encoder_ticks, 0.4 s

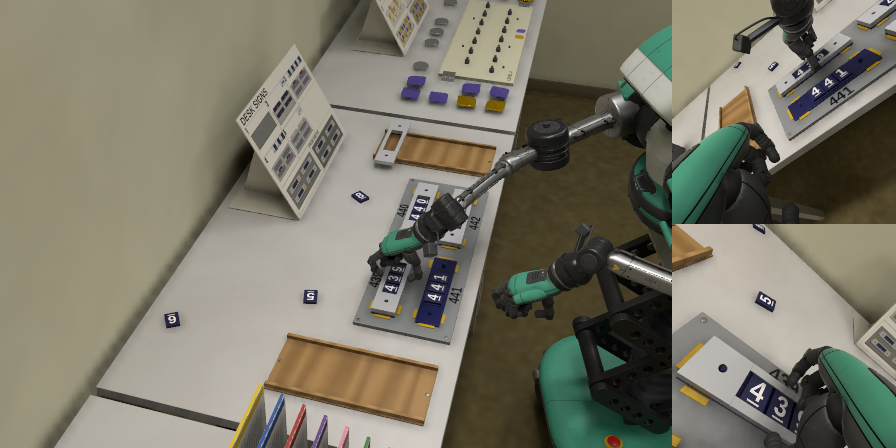R joints 94 -21 -84 29 43 -72 70, 676 127 809, -1 -1 -100, 97 -24 0, 36, tips 15 12 113, 15 82 114, 6 44 68, -10 42 59, -21 40 54. L joints 97 103 -81 135 80 -56 22, 433 321 891, 0 -1 -100, -97 24 0, 30, tips 16 -16 107, 16 -78 108, 6 -43 74, -10 -40 66, -21 -39 60. Torso joints 161. Base. Camera 755 1489 2023, 3 -79 -62, -100 -4 0
3119,1811,1093,2372,2539,1228,2841,36,15,12,113,15,82,114,6,44,68,-10,42,59,-21,40,54,3155,3215,1126,3581,2961,1411,2303,30,16,-16,107,16,-78,108,6,-43,74,-10,-40,66,-21,-39,60,161,0,0,2048

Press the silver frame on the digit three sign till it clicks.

3119,1810,1093,2371,2539,1228,2840,29,16,16,107,16,78,108,6,44,74,-10,40,66,-21,39,60,3155,3215,1126,3581,2961,1411,2303,30,16,-15,107,16,-78,108,7,-44,74,-10,-40,65,-21,-39,59,161,0,0,2048
